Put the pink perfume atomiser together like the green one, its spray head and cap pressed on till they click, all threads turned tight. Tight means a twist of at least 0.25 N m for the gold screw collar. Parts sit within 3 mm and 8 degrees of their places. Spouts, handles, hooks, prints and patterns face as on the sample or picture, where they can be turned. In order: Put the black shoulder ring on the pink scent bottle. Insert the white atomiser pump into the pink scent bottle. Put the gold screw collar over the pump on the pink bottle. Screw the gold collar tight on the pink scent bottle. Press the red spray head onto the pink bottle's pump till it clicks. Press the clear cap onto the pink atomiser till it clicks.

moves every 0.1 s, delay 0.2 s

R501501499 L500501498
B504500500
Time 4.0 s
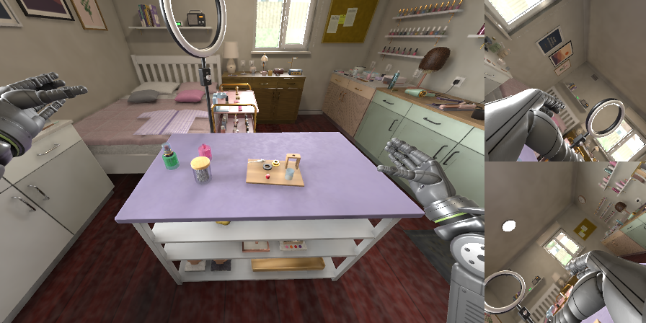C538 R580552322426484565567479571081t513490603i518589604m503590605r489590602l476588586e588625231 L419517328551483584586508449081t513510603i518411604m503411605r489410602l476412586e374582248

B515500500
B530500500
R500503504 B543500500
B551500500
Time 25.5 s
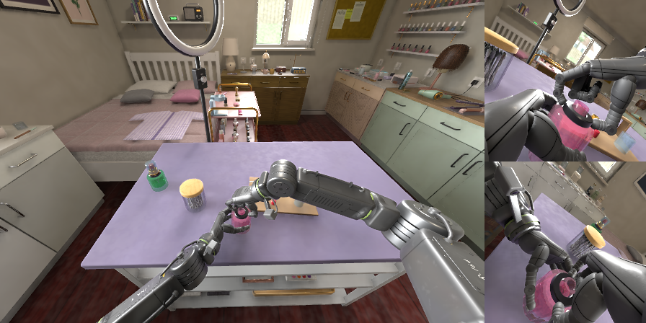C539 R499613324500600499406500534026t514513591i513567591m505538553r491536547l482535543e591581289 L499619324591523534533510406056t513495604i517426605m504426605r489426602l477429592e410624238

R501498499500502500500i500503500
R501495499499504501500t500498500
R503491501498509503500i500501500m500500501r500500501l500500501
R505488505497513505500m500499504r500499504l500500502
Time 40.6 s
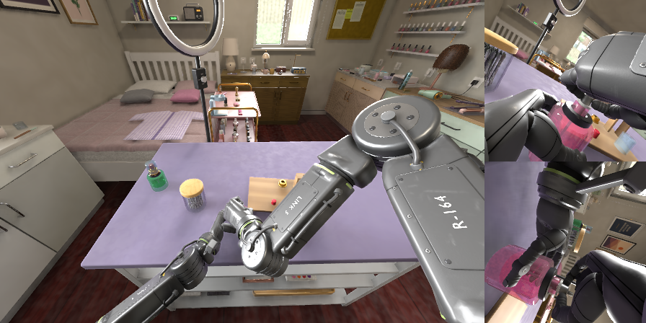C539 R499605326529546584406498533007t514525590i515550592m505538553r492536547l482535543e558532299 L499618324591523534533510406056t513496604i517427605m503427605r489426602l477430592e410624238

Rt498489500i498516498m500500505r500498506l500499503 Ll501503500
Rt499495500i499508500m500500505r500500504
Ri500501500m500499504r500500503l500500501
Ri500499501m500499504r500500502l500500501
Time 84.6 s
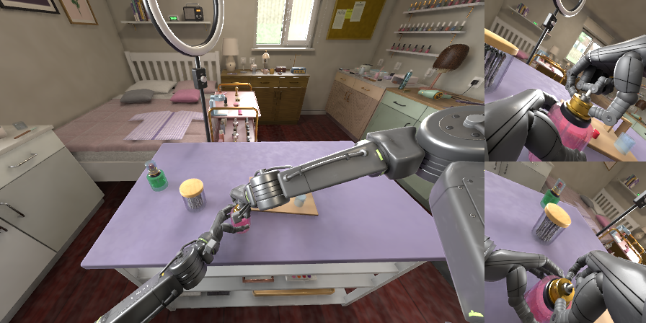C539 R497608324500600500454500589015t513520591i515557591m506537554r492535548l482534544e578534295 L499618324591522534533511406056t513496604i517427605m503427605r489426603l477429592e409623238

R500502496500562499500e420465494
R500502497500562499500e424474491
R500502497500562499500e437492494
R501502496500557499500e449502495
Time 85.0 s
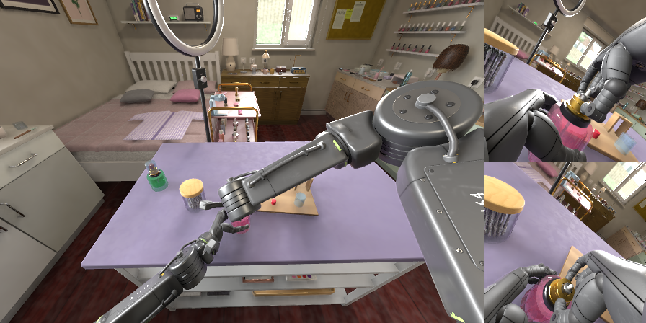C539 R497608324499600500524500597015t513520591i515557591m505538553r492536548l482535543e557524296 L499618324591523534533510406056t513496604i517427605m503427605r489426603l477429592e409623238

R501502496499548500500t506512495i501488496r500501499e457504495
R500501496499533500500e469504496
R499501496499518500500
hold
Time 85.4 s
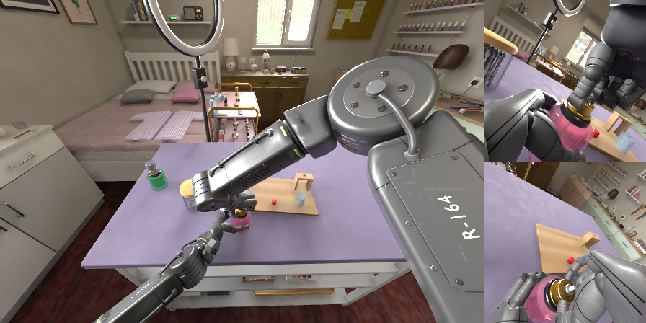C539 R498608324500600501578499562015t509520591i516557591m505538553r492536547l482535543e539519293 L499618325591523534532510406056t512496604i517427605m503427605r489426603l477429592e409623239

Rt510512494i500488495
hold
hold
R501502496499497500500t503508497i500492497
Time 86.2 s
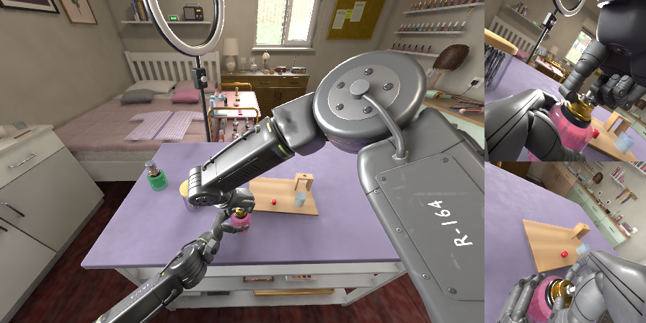C539 R498608324500600501585499553015t515520591i515557592m505538553r492536547l482535543e536518292 L499618324591523534532511406056t512496604i517427605m503427605r489426603l477428592e409623239

R501500496499493500500t498497500i500503500e506510507 Ll501500500
R500501497500487500500t498496500i499504500e510511508
R500501498500476500500t501498500i499503500m500499504r500499501l500500502
R501501499500463500500i498502500m500498506r500498505l500498504e521499502
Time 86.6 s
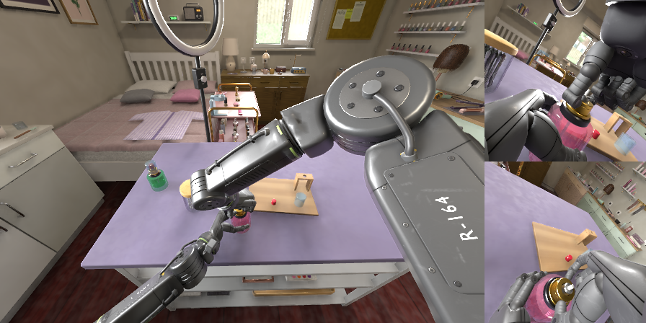C539 R497608324500600501578500563020t511517591i516560592m506538553r492536547l482535543e539520293 L499618325591523534533511406056t513495604i517427605m503427605r489426603l476429592e409623238

R501500499500452500500t502501500m500499506r500499504l500499503
R501500498500446500500m500500505r500499506l501499504e541504504
R500500498500444500500t501501500m500501504l501499503e558522511
R501501498500444500500r500499503e563529510
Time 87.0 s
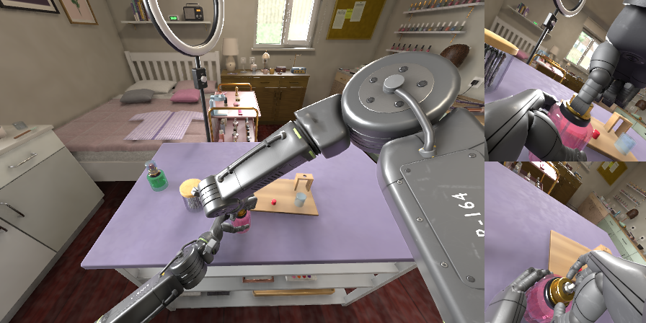C539 R497608324500600500550500587022t512515591i514563592m506536558r492535551l482534546e546518293 L499618325591522534533510406056t513495604i517427605m503427605r489426603l477428592e410623238

R501501499500444500500
R501501499501444501500r500500501l500500501
R500501498501444501500e537507494
R501501497500449501500
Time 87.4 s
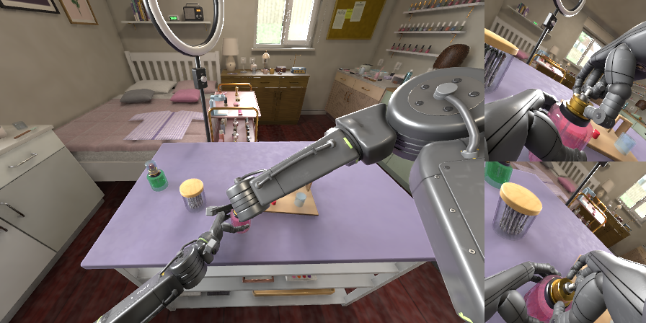C539 R497608324501600500486500599022t513515591i514563592m506537562r492534554l482533549e565523295 L499618325591523534533510406056t513495604i517427605m503427605r489426603l477428592e409623238

R501501497500458500500e516504497
R501501498500473501500
hold
hold
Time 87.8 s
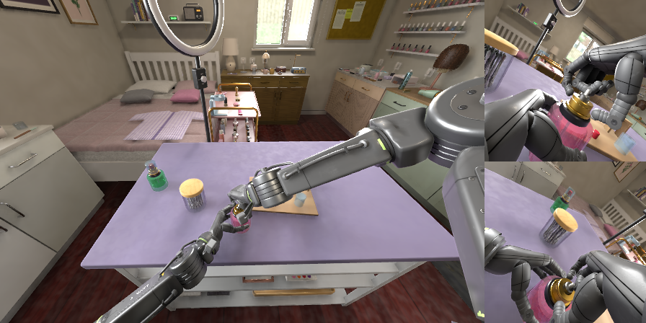C539 R497608324501600500432500574022t513516591i514563592m505537562r492534555l482533550e576524292 L499618325591523534533510406056t513495604i517427605m503427605r489426603l477428592e409623238

hold
Lt501465493i501518499m500509499
hold
hold
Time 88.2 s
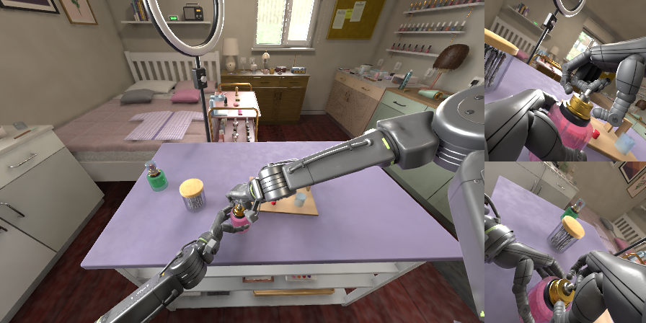C539 R497608324500600501424499565022t513516591i514563592m505537562r492534555l482533550e579525292 L499618325591523534533510406056t513495604i517427605m503427605r489426603l477428592e409623238

hold
R501503495
hold
hold
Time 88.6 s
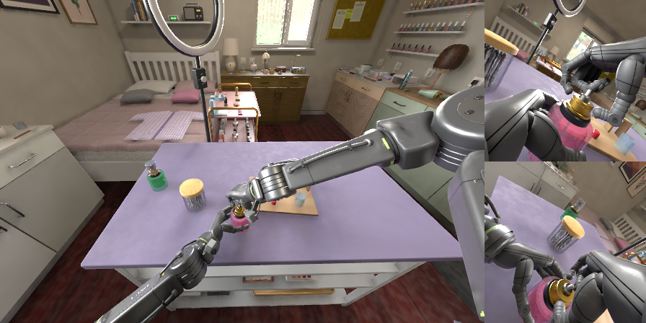C539 R497608324500600500424500565022t513516591i514563592m505537562r492534555l482533550e579525292 L499618325591522534533510406056t513495604i518427605m503427605r489426603l477428592e409623238

hold
R501503497499497499500t501503500i500497500e494503504
R502503498499495499500t501505499i500495500e495504504
Ri500495500
Ri501495500
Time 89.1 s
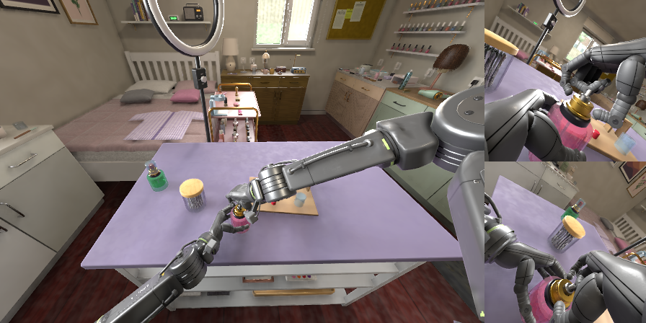C539 R497608324500600500424500565021t513516591i514563592m505537562r492534555l482533550e579526292 L499618325591522534533510406056t513495604i518427605m503427605r489426603l477428592e409623238

R501504496500500500500t500497500i501495500
R501505496500501500500t500506498i501492497m500500499r500500499l500500499e496510506
R501505497500503500500t501517494i503484491m500500497r500500497l500500498
R501505497500506500500t503525489i505480486
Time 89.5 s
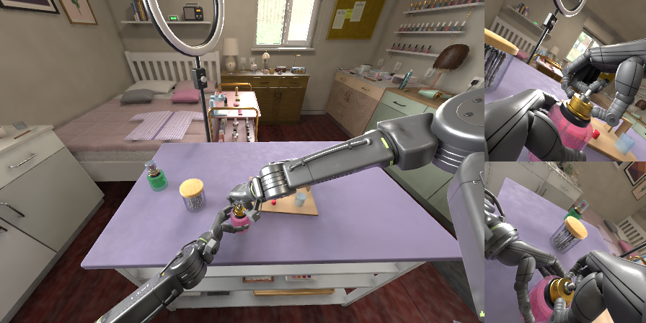C539 R497608324500600500422501562016t514518591i514558592m505537562r492534555l482533550e580527292 L499618325591522534533510406056t513495604i518427605m503427605r489426603l477428592e409623238

R501504497500510500500i505480487m500500497l501500498
R501504497500513500500t504526488i505477486m500500497r500500498l501501498
R501504497500516500500r500500498
R501504498500517500500m500500497r500500498l500500498
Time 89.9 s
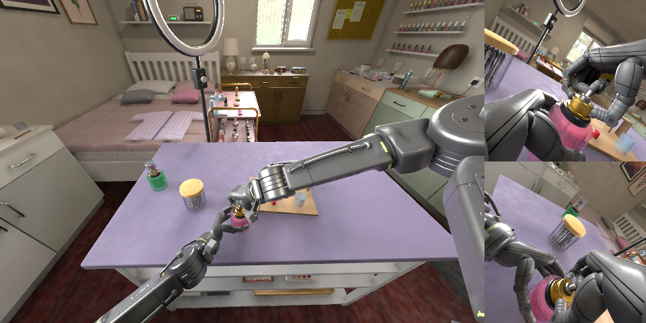C539 R497609324500600500425500566015t513519590i514557591m506537559r492534552l482533548e580529293 L499618325591523534533510406056t512495604i518427605m503426605r489426603l477428592e409623238

R502504498500518500500
R502504498500518500500t507525487m500500498r500500498l500500498
R502504498500518500500m500500498r499500498 Lt504465493i499519498l499501500
R502505498500518499500e484504507
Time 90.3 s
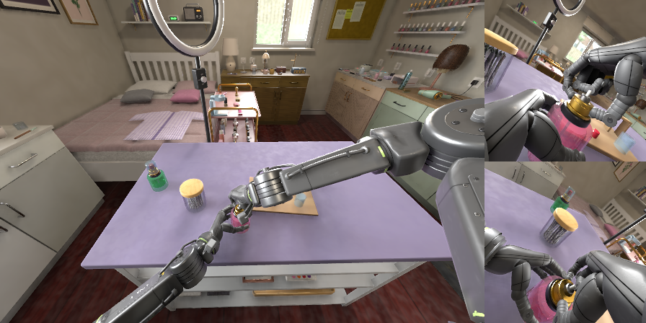C539 R497609324500600500438500579015t510520591i515557592m505537556r492534550l482533546e580531294 L499618325591523533532510406056t512495604i518426605m503426605r489426603l477428592e409623239

R501505498501518499500t510525486m500500498r500501498l500501499e483503507
R502505499501518499500e483503507 Lt505465493l500502501
R502505499501513500500
Rt514525486r500501499l500501499
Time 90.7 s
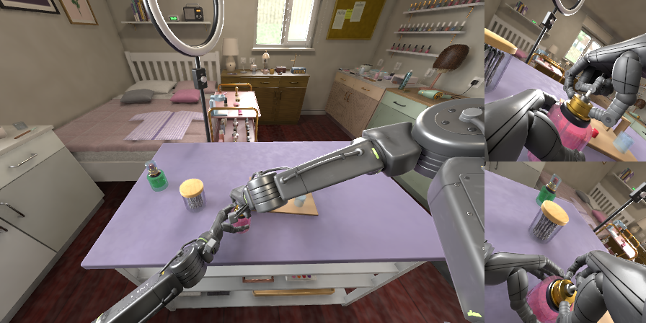C539 R497609324500600499454501589015t507520591i517557592m505538553r492534548l482534544e577531295 L499618325592523533531510406056t511495604i517426605m503426605r489426603l476427592e409623239

hold
R502505499500503499500 Lt505465493l500501500
Rt515526485
hold
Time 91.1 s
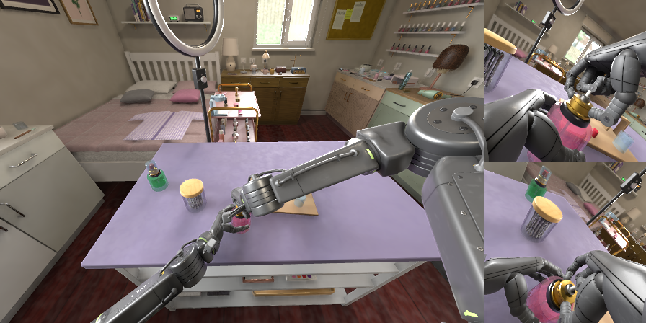C539 R497609324500600500463500593014t505521591i517557592m505539552r492536547l482535543e575531296 L499618325592523532531510405056t512495604i517427605m503426605r489426603l477428592e409623239

hold
R502504499501496500500t510514494i500486493
R502503499501489500500t500499500i500499500m500500501
R503502499501483500500i500501500
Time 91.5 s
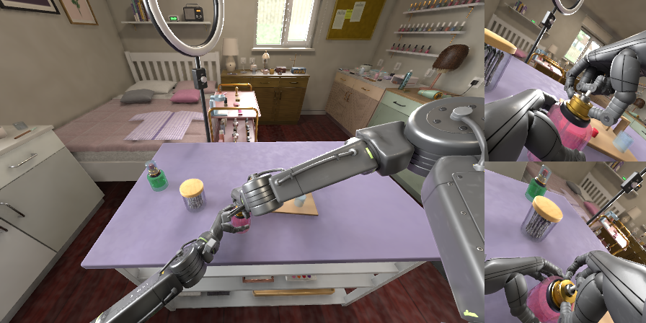C539 R497609324500600499463501593014t505521591i517557592m505539552r492536547l482535543e575531296 L499618325592523532531510405056t512495604i517426605m503426605r489426603l477427592e409623239

R503502499501482499500t499498500i500502500
R502501498500487500500t499497500i500502500
R501501498500493500500t499497500i500503500m500500499
R501500497t503495500i499507500m500499503r500500502l500499503 L501501498500499500500
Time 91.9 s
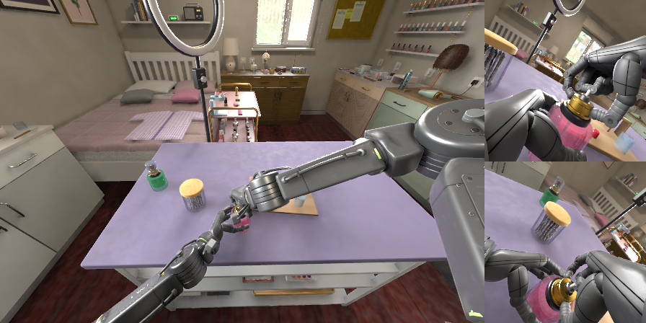C539 R497609324500600500446500584017t505519591i517559592m505539553r492536547l482535543e578531295 L499618325591523534532510406056t513495604i517427605m503427605r489426603l477428592e409623239

R501499498500499500500t506497500i497506500m500498506r500499503 L501501498
R502495498500498500500t507498499i497503499r500498506l501498505
R504491500500495500500m500499505l500500503
R514493506500490500500t503500500m500500504l500500502e508492493
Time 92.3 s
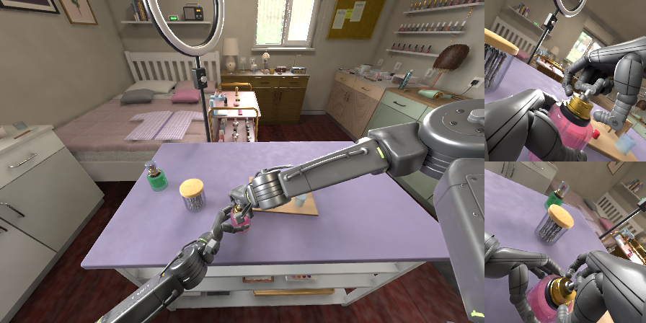C539 R497608324500600500443500582024t509514591i515565592m505537557r492535549l482534545e579531294 L499618324591523535533510406056t514495604i517427605m503427605r489426603l477428592e410623238

R525499514500486500500t502500500i499500500r500500502l500500501e517498491
R538509522500482500500r500500502l500500501e528514491
R547517528500480500500l500500501e534531493
R552523531500479500500l501499502e533539494
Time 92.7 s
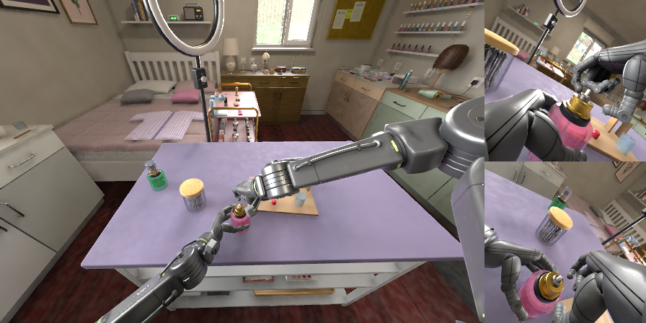C539 R502606328500600500433501574024t513514590i514565591m505537562r492534554l482534548e583528291 L499618325591522535533510406056t514495604i517427605m503427605r489426603l477428592e410623238

R553525533501478500500r500500501e526541496
R550525531501479500500e518542498 Lt502465493r501504499
R543525526501481500500
R530523516501485500500
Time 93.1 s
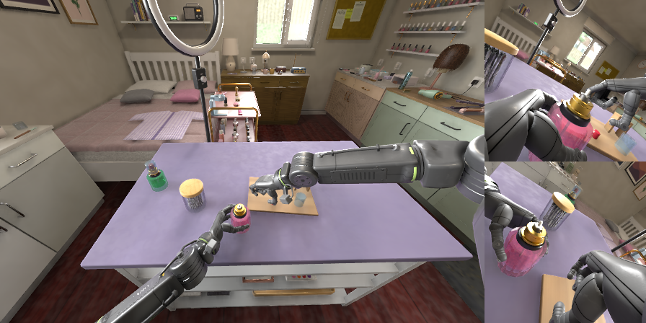C539 R519613339500600499417501556024t513514590i513565591m505537562r492534555l482533550e596538287 L499618324591523535533510406056t514495604i517427605m503427605r489426603l477428592e409624238

R517519507501489500500
R507513501
hold
hold
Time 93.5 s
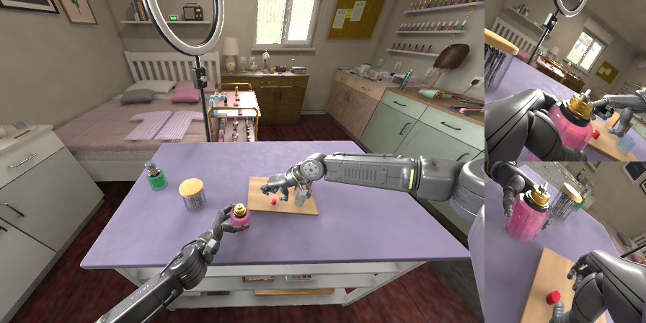C539 R528620345500600499409500542024t513514590i513565591m505537562r492534555l483533550e601549285 L499618324591523535533510406056t513495604i517427605m503427605r490426602l477428592e409623238

hold
Lt501465493r500505500
hold
hold
R501500498
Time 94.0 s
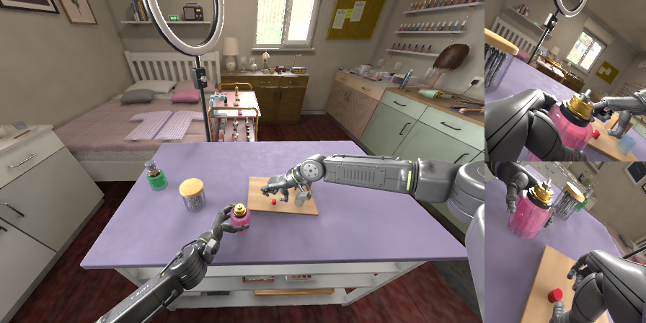C539 R528621345500600500409500540024t513514590i513565591m505537562r492534555l483533550e601551285 L499618324591523535533510406056t513495604i517427605m503427605r489426602l477428592e409623238

R500499499
hold
hold
hold
hold
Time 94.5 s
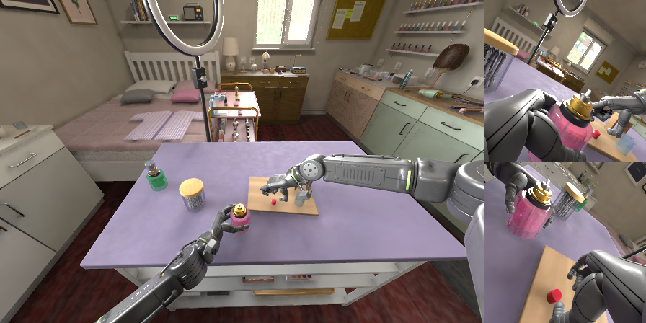C539 R528621345500600500409500540024t513514590i513565591m505537562r492534555l483533550e601551286 L499618324591523535533510406056t513495604i517427605m503427605r489426602l477428592e409623238

R502505497t501504500i501495500
R502509496500499500500t501506499i501494498m500500499r500500499l500500499
R502513496t500501500i500498500m500500501r499500500l499500500
R502513497t500501500i500497500m500500501
R501510497t501510497i502489496m500500498r500501498l500500499
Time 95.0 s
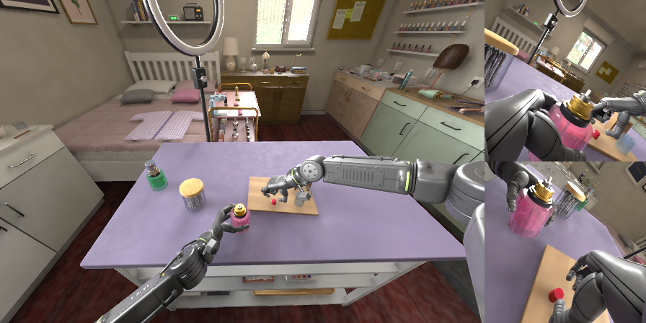C539 R528622345500600500408500540017t514518590i514560590m505537562r492533555l482533550e601551286 L499618324591523535533510406056t513495604i517427605m503427605r489426602l477428592e409623238

Rt500501500i500500501m501500500r500501500l501500500
Rm500500501r500500501
Rm500500501
Rt500498501
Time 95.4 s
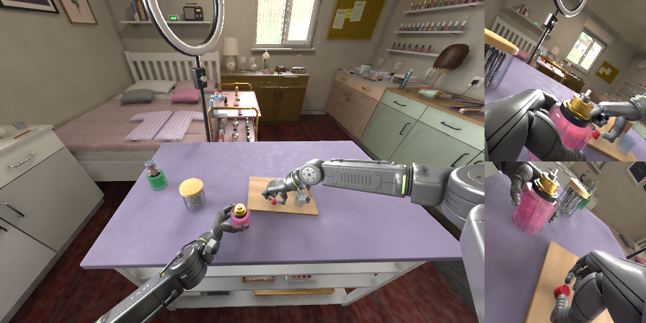C539 R528625345500600499408500539011t514522589i515556590m506537562r492534555l482533550e601553286 L499618324591523535533510406056t513495604i517427605m503427605r489426602l477428592e409623238

hold
Rt501504500i501495499
Rt501505500i501495500
Ri501495500
Ri500495500 Li501518499m501509499l499500500
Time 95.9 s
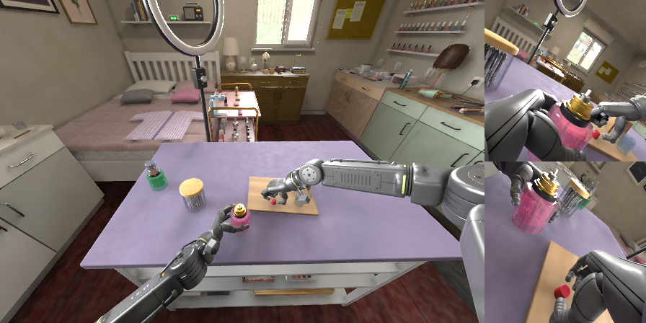C539 R528625345500600500408500539014t514521590i514558592m505537562r491534556l482533550e601553286 L499618324591523535533510406056t513495604i517427605m503427605r489426602l477428592e409623238

Ri500495500
Rt500502500i500495500
Rt500503500i501495500
Rt500501500i500499500
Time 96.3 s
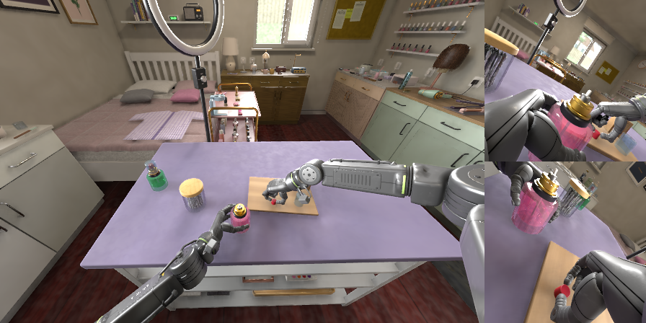C539 R528625345500600500408500539007t515524591i515552592m505537562r491534556l482533550e601553286 L499618324591523535533510406056t512495604i518427605m503427605r489426602l476428592e409623238

Rt501507496i502492495m500500499r500500499l500500499
Rt502516491i503485489m500500497r500500497l500500498
Rt503522487i505480485
Rt502520489i503481487m500500497l501500498
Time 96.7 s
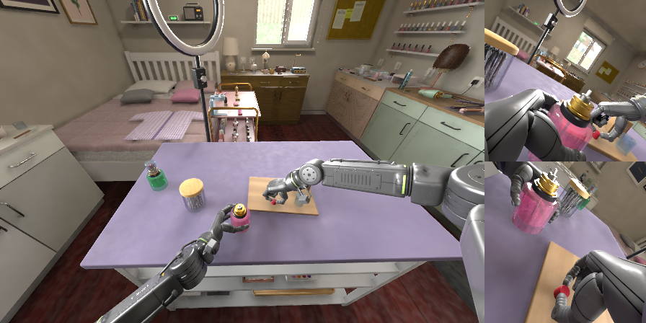C539 R528625345500600500408500539006t515525590i516550592m505537562r491534555l482533550e601553286 L499618324591523535533510406056t512495604i518427605m504427605r489426602l476428592e409623238

Rt502517491i503484490m500500497r500500498l501501498
Rt501512494i502488493r500500498
Rt501511495i502489494m500500497r500500498l500500498
Rr500500498l500500498
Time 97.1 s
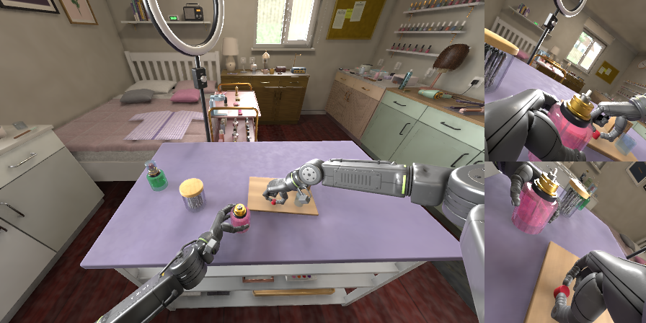C539 R528625345500600500408500539006t515525591i515550592m505537557r492534552l483533547e601553286 L499618325591523535533510406056t512495604i518427605m504427605r489426602l476428592e409623238

Rm500500498r500500498
R501502498m500500498r500500498l500500498 Ll501501500
hold
hold
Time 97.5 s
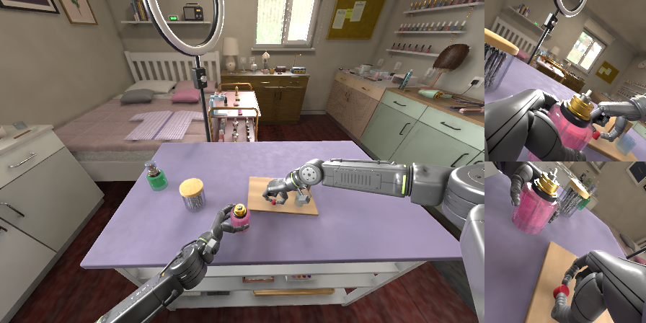C539 R528625345500600500408500539005t515525591i517550592m505537555r492533550l482533545e601553286 L499618325591523535533510406056t512495604i518427605m504427605r489426602l476428592e409623238

Rt501513493i501487492m500501499r500501499l500501499
Rt501516492i501485490
Rt502518490i503483488
Rt502520489i504481487r500501499l500501500
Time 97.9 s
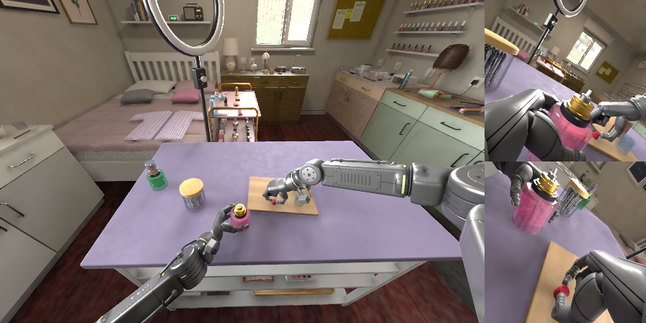C539 R528625345500600500408500539006t515525591i515550592m505537553r492534548l482534543e601553286 L499618325591523535533510406056t512495604i518427605m504427605r489426602l476428592e409623238

Rt503522487i505479485
Rt503523486i505479484r500501499
Rr500501499 Lt503465493i499518498
hold
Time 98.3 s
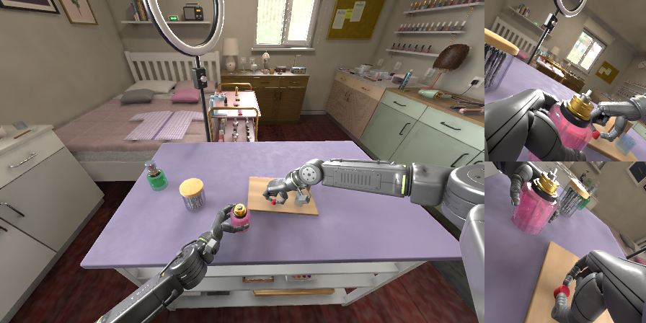C539 R528625345500600500408500539006t515525591i515550592m505538553r492535547l482535543e601553286 L499618325591523535533510406056t512495604i518427605m504427605r489426602l476428592e409623238

hold
R500495497501503500500
R498487495500505500500
R489475489500510500500t502521487i505480485e489475506
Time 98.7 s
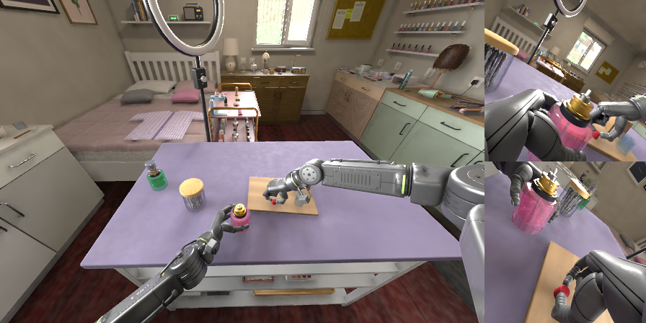C539 R528625345500600500408500540006t515525591i515550592m505538553r492536547l482535543e601553286 L499618325591523535533510406056t513495604i517427605m503427605r489426602l476428592e409623238

R478466481500514499500t501517490i503484489m500500499r499501499l500501499e482461508
R466460473500518499500t501512493i503488493e479458508
R459458469500520499500t501515492i503486491e476466509
R455458467500522500500t501517491i502484489
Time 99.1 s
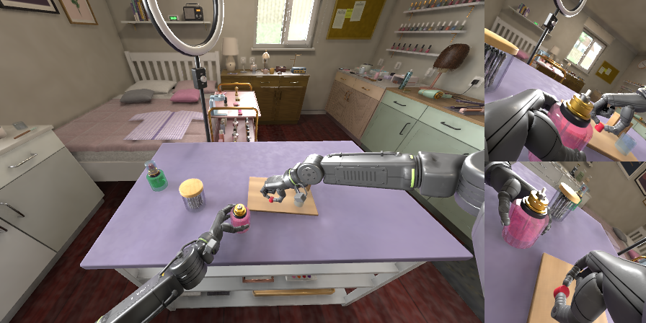C539 R524617342500600500413500550006t515525591i516550592m505538552r491536546l481536543e600545286 L499618324591523535533510406056t513495604i517427605m503427605r489426602l476428592e409623238

R455459468500522501500t502518489i502482487r500500501l501499500
R457462469500521501500t503521487i504480485
R462469472500519501500t503523485i505479483
R473484479500516501500
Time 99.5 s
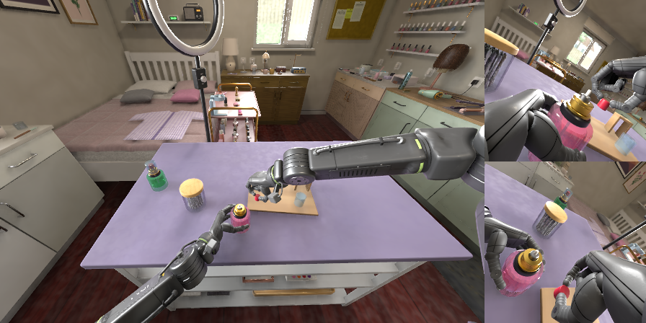C539 R509602332501600500428500570006t515525591i515550592m505538552r491536546l481535542e593533287 L499618325591523535533510406056t513495604i517427605m503427605r489426602l476428592e409623238

R485498487500511501500i505479484
R494505493
R499505496t502521486i505480485
R501503498500501500500t501517490i504484489r500500499
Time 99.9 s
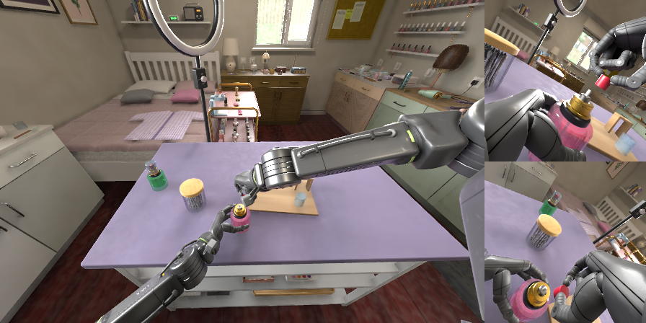C539 R500597326500600501441500581006t516525591i515550592m505538552r491536547l482535542e585527290 L499618325591523535533510406056t513495604i517427605m503427605r489426602l476428592e410623238

R501502498t500512493i502488493l500501500
Rt500511494i502489494
hold
R500501497499500500500
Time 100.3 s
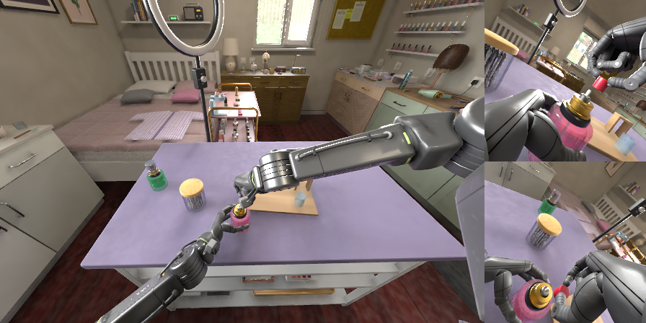C539 R500597326500600501442500582006t516525591i515550592m505538552r491536546l482535542e584527290 L499618325591523535533510406056t513495604i517427605m503427605r489426602l476428592e410623238

R498501495498500500500e490501505
R495502494496500501500e489501506
R492504493495500501500
R493505493495500501500
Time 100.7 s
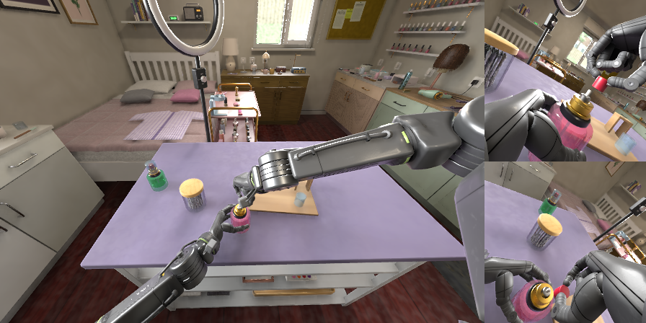C539 R499598326500600499442501582006t515525591i515550592m505538552r491536546l481536542e584527290 L499618325591523535533510406056t513495604i517427605m503427605r489426602l476428592e409624238

R495507494
R499506496
hold
hold
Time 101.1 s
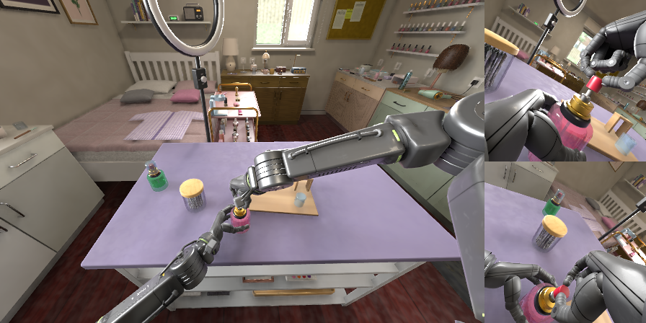C539 R497599324499600494442504582006t515525591i515550592m505538552r491536546l481536542e582527291 L499618325591523535533510406056t513495604i517427605m503427605r489426602l476428592e410624238

Rt501512494i503487492m500500501l500499501
Rt500515493i503485491
Rt501517491i504484489
Rt502521488i505480486
R501504498t502523485i505478483
